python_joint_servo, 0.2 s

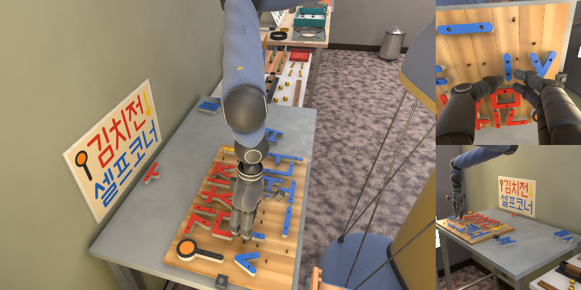R joints 83 5 -106 96 -72 -11 116, 642 178 64, 3 5 -100, 43 90 6, 18, tips 0 -21 176, 15 19 178, -15 20 178. Torso joints 828. Base. Camera 685 655 724, 4 -78 -62, -100 0 -5
arm.servo_j([1.443, 0.087, -1.849, 1.669, -1.249, -0.191, 2.017])
arm.gripper.move(0.018)
arm.move_thumb(0.000, -0.021, 0.176)
arm.move_index(0.015, 0.019, 0.178)
arm.move_middle(-0.015, 0.020, 0.178)
torso.move(0.828)
base.move(0.000, 0.000, 0.000)

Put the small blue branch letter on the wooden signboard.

arm.servo_j([1.443, 0.104, -1.845, 1.683, -1.252, -0.194, 2.030])
arm.gripper.move(0.031)
arm.move_thumb(0.000, -0.030, 0.176)
arm.move_index(0.015, 0.029, 0.178)
arm.move_middle(-0.015, 0.029, 0.178)
